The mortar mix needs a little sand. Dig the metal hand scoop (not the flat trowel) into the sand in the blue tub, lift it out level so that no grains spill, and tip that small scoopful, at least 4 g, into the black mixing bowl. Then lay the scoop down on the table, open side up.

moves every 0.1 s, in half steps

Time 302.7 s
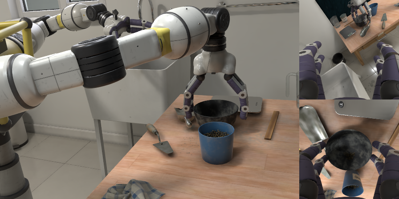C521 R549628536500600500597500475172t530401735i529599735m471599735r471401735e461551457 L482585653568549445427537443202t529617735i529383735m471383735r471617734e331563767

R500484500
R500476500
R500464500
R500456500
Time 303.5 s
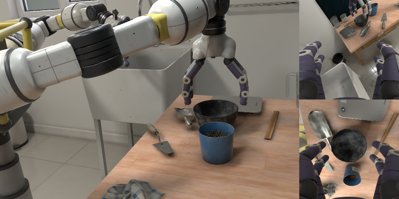C521 R549614536500600501597500475172t530401735i529599735m471599735r471401735e460544459 L482585653568549445427537443202t529617735i529383735m471383735r471617734e331563767

hold
hold
R480486500502502498500t500506500i500496500m500496500r500505500
R458472499504506496500
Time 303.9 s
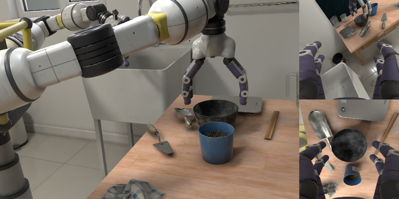C521 R548614536500600501597500475170t530402735i529598735m471599735r471402735e460544458 L482585653568549445427537443202t529617735i529383735m471383735r471617734e330563767

R440464497506512494500i500496500m500496500r500505500
R434470497510516493500i500496500m500496500r500505500
R436480499512520493500i500495500m500496500r500505500
R438486497514522493500t500501500i500495500m500496500r500505500
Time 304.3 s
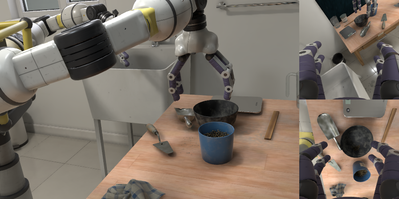C521 R536608536509599505593493463160t530407735i529593735m471593735r471409734e457539439 L482585653568549445427537443202t529617735i529383735m471383735r471617734e330563767

R436488499516522493500t500503500i500495500m500496500r500505500e478490415
R436492499516522493500t500503500i500495500m500496500r500505500
R434496499516522493500t500503500i500495500m500496500r500506500
R432496499516522493500t500503500i500495500m500496500r500506500
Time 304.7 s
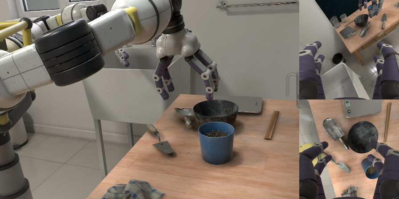C521 R523606536519597512584490447151t530410735i529587735m471589735r471415734e452537423 L482585653568549445427537443202t529617735i529383735m471383735r471617734e330563767

R430500499516522493500t500504500i500495500m500496500r500506500
R432504501516522493500t500504500i500495500m500495500r500506500
R432508501516522493500t500504500i500495500m500495500r500506500
R432510501514522493500t500504500i500495500m500495500r500506500e479496455
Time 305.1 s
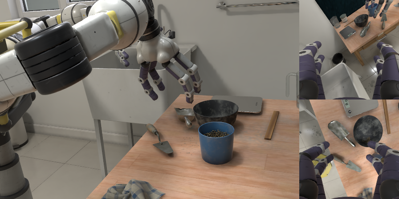C521 R510606537530594518573489433140t530415735i529581734m471583735r471422734e447536410 L482585653568549445427537443202t529617735i529383735m471383735r471617734e330563767

R432512501514522493500t500504500i500495500m500495500r500506500e479492461
R436514503513522491500t500504500i500495500m500495500r500506500
R438518503513522491500t500504500i500495500m500495500r500505500
R440520501513522491500t500505500i500495500m500495500r500505500
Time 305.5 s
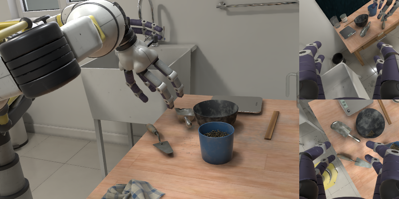C521 R497609537542589520559491420129t530420735i529575734m471577735r471429734e443535404 L482585653568549445427537443202t529617735i529383735m471383735r471617734e330563767

R444524502511522491500t500505500i500495500m500495500r500505500
R446528502511522491500t500505500i500495500m500495500r500505500
R452532502511522491500t500504500i500495500m500495500r500505500
R454534501513522491500t500504500i500495500m500495500r500505500e507508510
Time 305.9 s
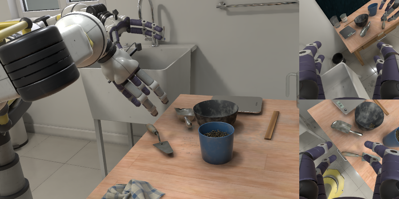C521 R486614538553583520544494410117t530426735i529569734m471572735r471435734e443536403 L482585653568549445427537443202t529617735i529383735m471383735r471617734e331564767

R462536503511522491500t500505500i500495500m500495500r500505500
R466540505511522491500t500505500i500495500m500495500r500505500
R472552504508516493500t500505500i500495500m500495500r500505500
R478562502504508496500t500505500i500495500m500495500r500505500
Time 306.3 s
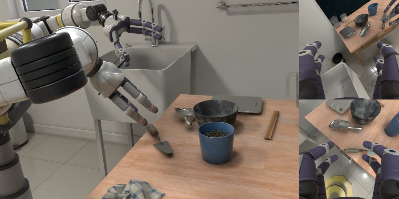C521 R479622538561577519529500404105t530432735i529563734m471566735r471441734e446540407 L482585653568549445427537443202t529617735i529383735m471383735r471617734e331564767

R490562501t500505500i500495500m500495500r500505500
R498554502t500505500i500495500m500495500r500505500e511528509
R502532500t500505500i500495500m500495500r500505500e504512504
Rt500505500i500495500m500495500r500505500
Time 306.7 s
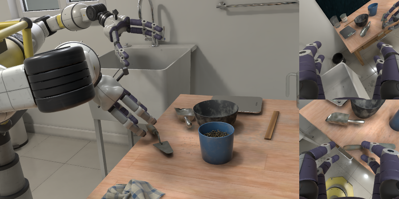C521 R478633538562576518528500404093t530439735i529557734m471560735r471447734e449547409 L482585653568549445427537443202t529617735i529383735m471383735r471617734e331563767

R500500500t500505500i500495500m500495500r500505500
Rt500505500i500495500m500495500r500505500
Rt500505500i500495500m500495500r500505500
Rt500505500i500495500m500495500r500505500
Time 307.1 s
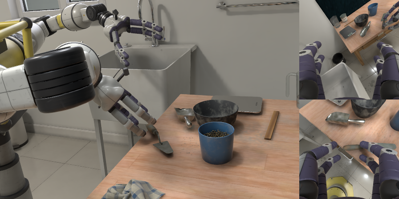C521 R478633538562577518529500404081t530445735i529551735m471554735r471452734e449546409 L482585653568549445427537443202t529617735i529383735m471383735r471617734e331563767

Rt500505500i500495500m500495500r500505500
Rt500505500i500495500m500495500r500505500
Rt500505500i500495500m500495500r500505500
Rt500505500i500495500m500495500r500505500
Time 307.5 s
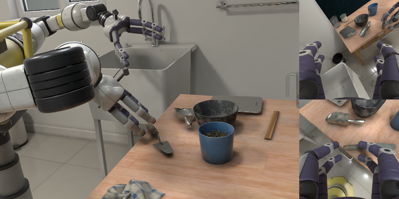C521 R478633538562577518529500404068t530452735i529546735m471548735r471459734e449546409 L482585653568549445427537443202t529617735i529383735m471383735r471617734e331563767

Rt500506500i500495500m500495500r500505500
Rt500506500i500495500m500495500r500505500
Rt500506500i500495500m500495500r500505500
Rt500505500i500495500m500495500r500504500
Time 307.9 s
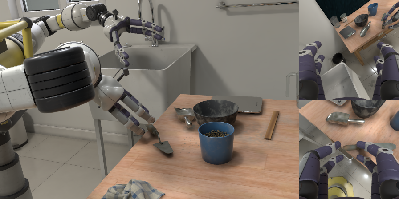C521 R478633538562577518529500404055t530459735i529539735m471542735r471465734e449546409 L482585653568549445427537443202t529617735i529383735m471383735r471617734e331563767

Rt500505500i500495500m500495500r500504500
Rt500505500i500495500m500495500r500504500
Rt500505500i500495500m500495500r500504500
Rt500505500i500495500m500495500r500504500
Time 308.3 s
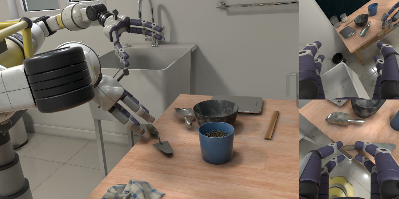C521 R478633538562577518529500404042t530466735i529533734m471536735r471469734e449546409 L482585653568549445427537443202t529617735i529383735m471383735r471617734e331563767

Rt500505500i500495500m500495500r500504500
Rt500505500i500495500m500495500r500504500
Rt500505500i500495500m500495500r500504500
Rt500505500i500495500m500495500r500504500
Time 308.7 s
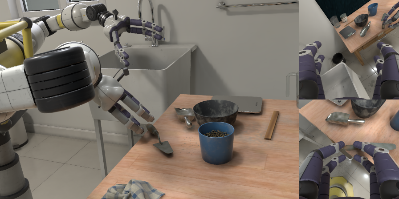C521 R478633538562577518529500404029t530472735i529527734m471530735r471474734e449546409 L482585653568549445427537443202t529617735i529383735m471383735r471617734e331563767

Rt500505500i500495500m500495500r500504500
Rt500505500i500495500m500495500r500504500
Rt500505500i500495500m500495500r500504500
Rt500505500i500495500m500495500r500504500
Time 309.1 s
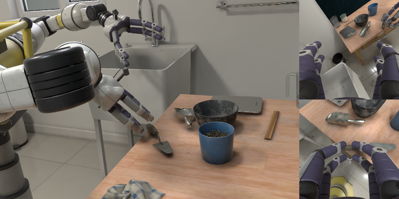C521 R478633538562577518529500404017t530479735i529521735m471524735r471479734e449546409 L482585653568549445427537443202t529617735i529383735m471383735r471617734e331563767

Rt500505500i500495500m500495500r500504500
Rt500505500i500495500m500495500r500504500
Rt500505500i500495500m500495500r500504500
Rt500505500i500495500m500495500r500504500
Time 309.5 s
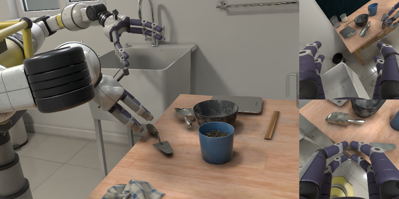C521 R478633538562577518529500404004t530485735i529515735m471518735r471484734e449546409 L482585653568549445427537443202t529617735i529383735m471383735r471617734e331563767

Rt500505500i500495500m500495500r500504500
Rt500504500i500495500m500495500r500505500
Rm500495500r500505500
R506504500t500503499i500497499m500498499r500502500
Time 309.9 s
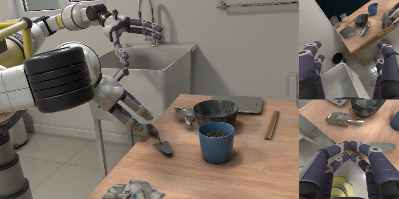C521 R478633538562577518529500404000t530489735i529512735m471513735r471489735e449546409 L482585653568549445427537443202t529617735i529383735m471383735r471617734e331563767

R518510503t500505498i500494497m500495498r500504498
R528514504500502500500
R531512508500504500500
R531508510500508500500i500494498
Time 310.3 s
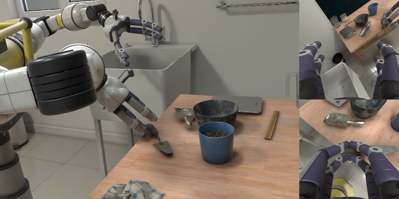C521 R483635539562577517527500404000t530490735i529512735m471512734r471489734e450548410 L482585653568549445427537443202t529617735i529383735m471383735r471617734e331563767

R529504510500516500500
R529502510500522500500
R531500512502524498500
R531498512500524498500t500503499i500495498e518494553
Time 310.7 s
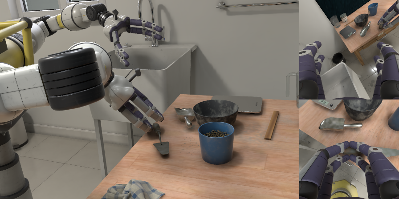C521 R489635541563577509514500401000t530490735i529512735m471511734r471489734e453549418 L482585653568549445427537443202t529617735i529383735m471383735r471617734e331564767

R533498510500524498500r500503499
R529498512500522498500
R525500510500518498500t500503498
R519500507500514498500
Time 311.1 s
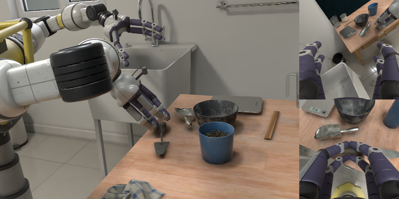C521 R496635542564577499498500400000t530490735i529512735m471511734r471489734e456549428 L482585653568549445427537443202t529617735i529383735m471383735r471617734e331564767

R512500505500508498500
R506500502500504498500i500496498
Rt500502499m500497499
R500498500500500500500
